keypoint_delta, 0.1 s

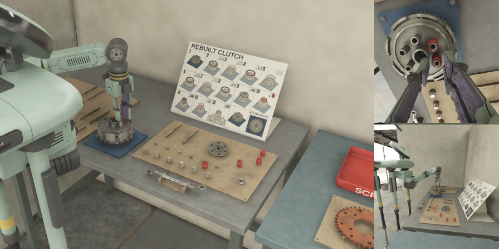R -215 756 1265, 0 100 0, 68 0 73, 23. Base. Camera 856, 1 53 85, 100 -3 0

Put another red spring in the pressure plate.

R505487497497500497504500504
